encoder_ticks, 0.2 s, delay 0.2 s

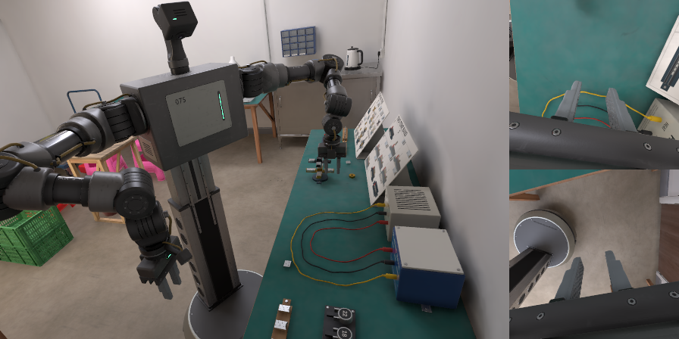R joints 97 51 -115 124 -71 -7 -54, 414 -332 217, 0 0 -100, 56 -83 0, 33. L joints 81 79 -111 127 -67 -19 78, 303 458 158, 0 0 -100, 83 55 0, 37. Torso joints 877. Base. Camera 979 -441 780, -72 52 -46, 64 76 -13
3152,2629,739,3457,1240,1967,1438,33,2974,2947,787,3495,1289,1836,2936,37,877,0,0,2048

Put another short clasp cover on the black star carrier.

3153,2630,739,3459,1240,1968,1438,33,2994,2745,801,3451,1254,1858,3103,37,876,0,0,2048
